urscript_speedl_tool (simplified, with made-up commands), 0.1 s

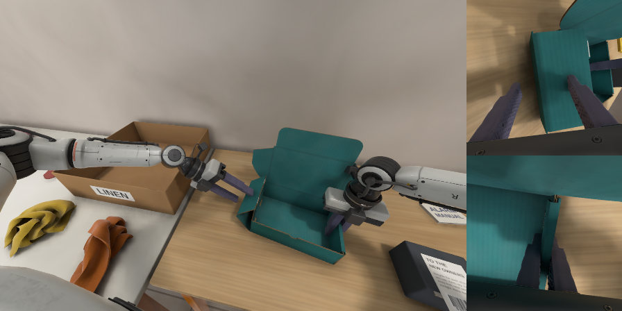R 313 495 242, 0 100 0, 92 0 -38, 10. L 30 435 340, 78 62 -3, 59 -76 -25, 70. Base. Camera 511, 0 61 79, 100 0 0

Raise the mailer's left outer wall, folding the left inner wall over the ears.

right: speedl(in_tool([0.000, 0.000, 0.000, 0.00, 0.00, 0.00]), a=5)
right: rq_move(238)
left: speedl(in_tool([-0.038, 0.115, 0.115, 0.17, -0.03, 0.01]), a=5)
left: rq_move(116)
set_base([0.000, 0.000, 0.00])
